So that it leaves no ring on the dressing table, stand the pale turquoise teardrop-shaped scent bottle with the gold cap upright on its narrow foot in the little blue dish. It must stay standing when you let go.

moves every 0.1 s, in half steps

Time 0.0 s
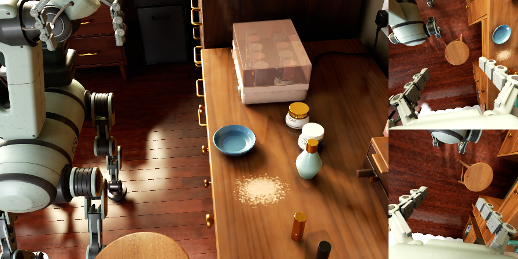C541 R379609376500600500600500505116e298567392 L441589413500600500600500505116e472551489

L500500500500500500460
L512504499500496500460
L530508495498490498460
L555514490496486498460
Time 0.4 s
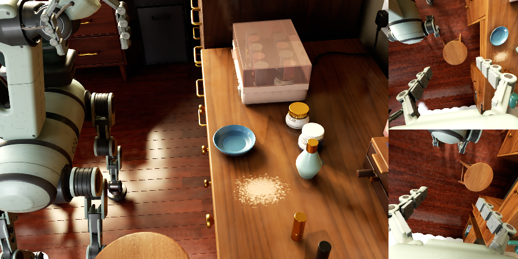C541 R379609376500600500600500505116e298567392 L446590412501600499600499510101e473552490

L581520487494484499460
L599526483494482497460e525540511
L609528482493480495500e521536510
L613528482493478495500e521536506
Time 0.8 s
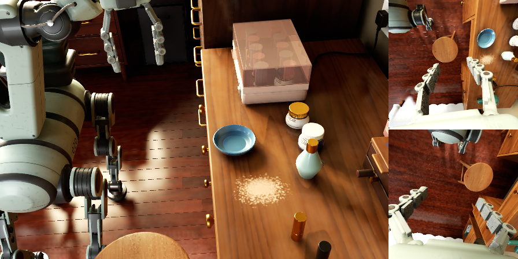C541 R379609376500600500600500505116e298567392 L468596409503600494597499524063e479561492

L616530480493476495500e520536502
L616530480491476495500e516530500
L615528482491476493500
L615528482493474493500
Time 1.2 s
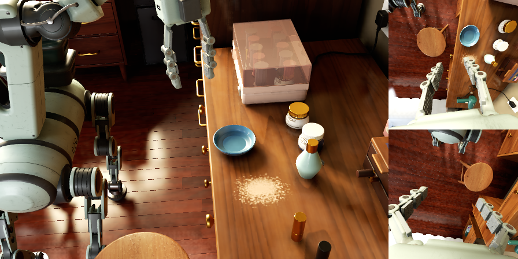C541 R379609376500600500600500505116e298567392 L494603405507599489591498542055e483568492

L616530480493474495500
L617530482491474493500
L617528482491474493500
L614530480491476495500
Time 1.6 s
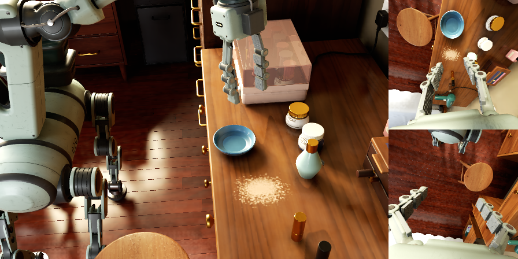C541 R379609376500600500600500505116e298567392 L519609401511598486581499559055e485573487

L612536478493478495500
L607542481493480493500
L595548482493482493500
L575550484493484495500
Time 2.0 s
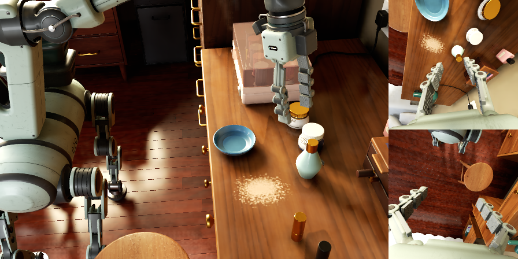C541 R379609376500600500600500505116e298567392 L541620397516597484572500570055e488577479

L555550486496486496500
L533540488496490496500
L517530492
L508518495
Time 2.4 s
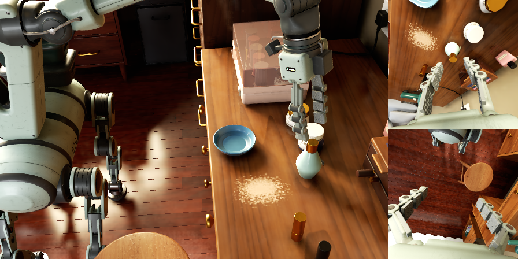C541 R380609376500600500600500505116e298567392 L547628395518597483567500574055e489581476

hold
hold
L500502498
L502516496
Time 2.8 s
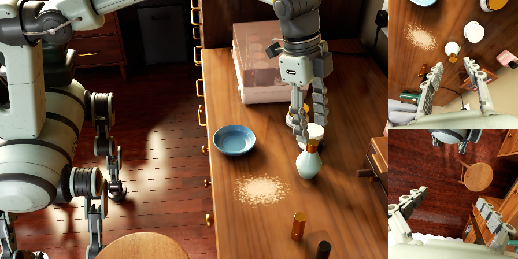C541 R379609376500600500600500505116e298567392 L548629394519597482567500574055e489581476

L504530496
L506538495
L503536494500500500461
L502526496
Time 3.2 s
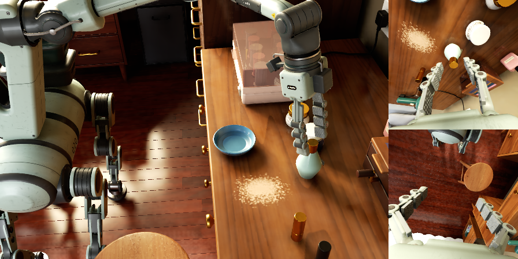C541 R380609376500600500600500505116e298567392 L548637393519597483567500574055e490584475

L502516498
hold
L500502500
hold
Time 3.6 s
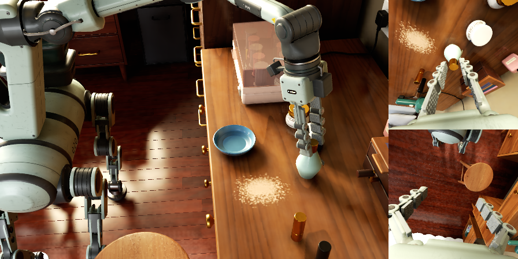C541 R379609376500600500600500505116e298567392 L549638393519597482567500574026e490585475

hold
hold
hold
L500484500
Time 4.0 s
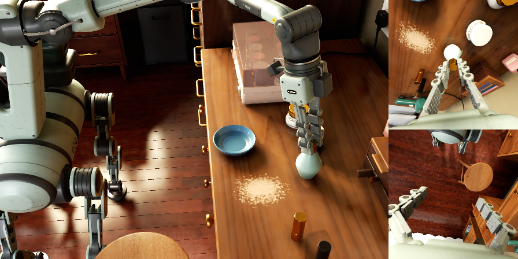C541 R380609376500600500600500505116e298567392 L549638393519597483567500574021e490585475

L496468502
L483452512
L468446522
L449460530e487464550
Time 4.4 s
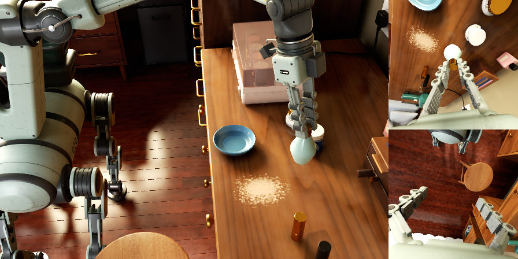C541 R380609376500600500600500505116e298567392 L544628396519596482567500574021e489582479

L434482539e479454567
L425494550e476462575
L417498555e474472577
L415500555e470472574
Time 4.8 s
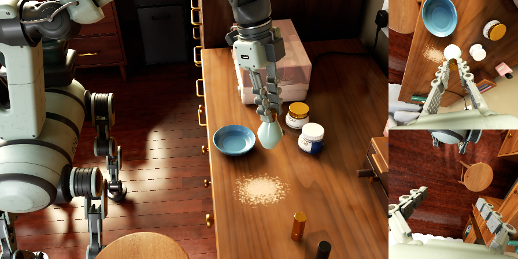C541 R380609376500600500600500505116e298567392 L529627405520596482567500574021e484573495

L419502553e467472566
L430506546
L444512536
L460516524
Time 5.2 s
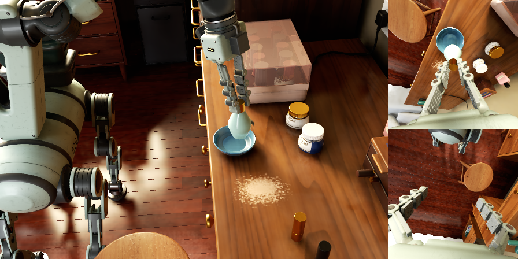C541 R379609376500600500600500505116e298567392 L512629416519596482567500574021e477569508

L479516512
L492512503
hold
hold
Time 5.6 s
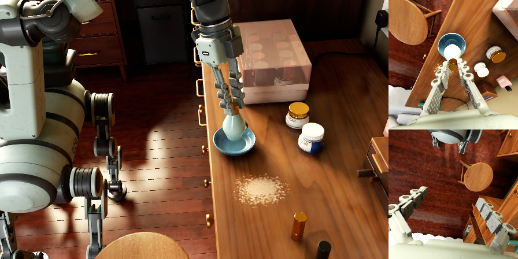C541 R380609376500600500600500505116e298567392 L511631417519597482567500574021e476568510

hold
L500508500
L500516500
L500518500
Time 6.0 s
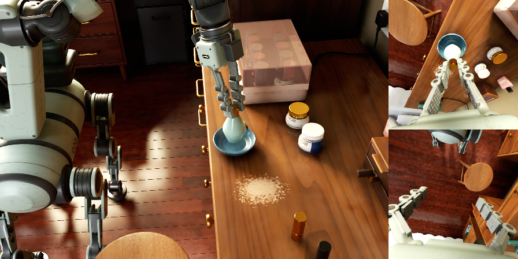C541 R380609376500600500600500505116e298567392 L511633417519597483567500574021e476568510

L500516500
L500514500
L500512500
L500508500
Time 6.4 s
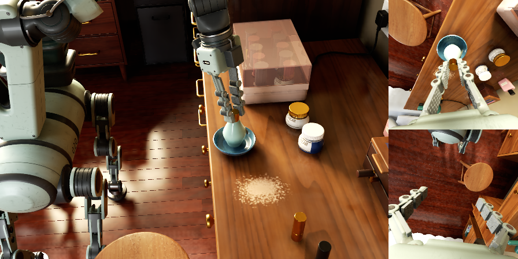C541 R380609376500600500600500505116e298567392 L511637417519597482567500574021e477569510

L500506500
hold
hold
L500500500
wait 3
L500500500500500500525
hold
hold
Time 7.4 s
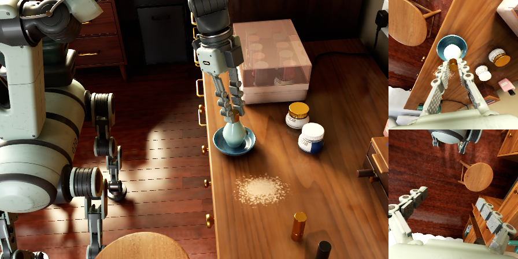C541 R379609376500600500600500505116e298567392 L511637417519597482567500574021e477569510

hold
hold
hold
hold
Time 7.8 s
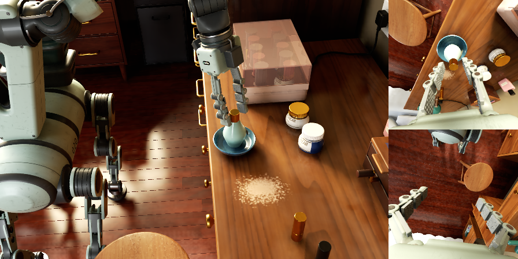C541 R379609376500600500600500505116e298567392 L511637417519597482567500574046e477569510

hold
L500500500500500500534
L500492500
L498482502
L496464502
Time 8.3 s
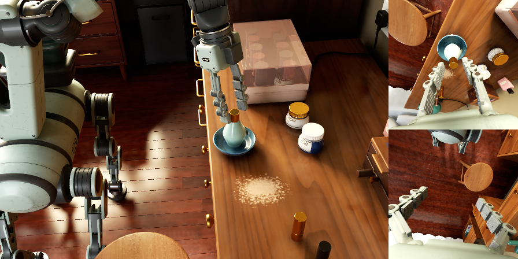C541 R380609376500600500600500505116e298567392 L510634418519597482567500574050e476569510

L496448502
L496432504
L495420507
L493424507
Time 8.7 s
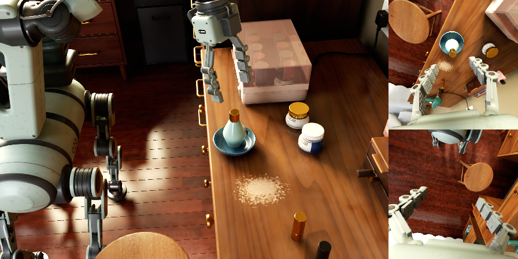C541 R379609376500600500600500505116e298567392 L509618419519597482567500574080e474566511

L492436505
L496454504
L496470504
L498484502
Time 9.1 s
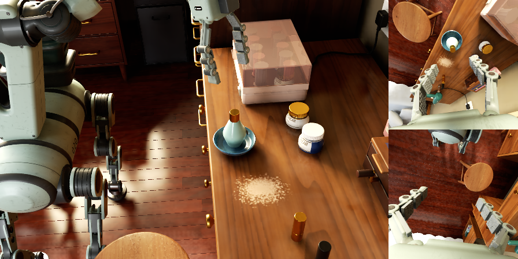C541 R379609376500600500600500505116e298567392 L508609420519597482567500574080e473564511

hold
hold
hold
hold
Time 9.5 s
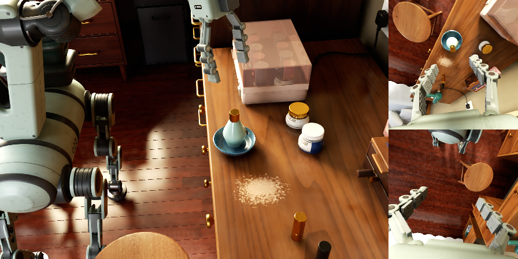C541 R379609376500600500600500505116e298567392 L508608420519597482567500574080e473563511

hold
hold
hold
hold
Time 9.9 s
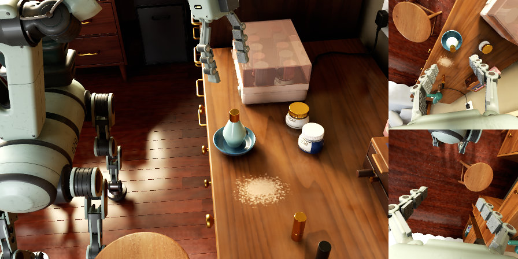C541 R379609376500600500600500505116e298567392 L508608420519597482567500574080e473563511

done
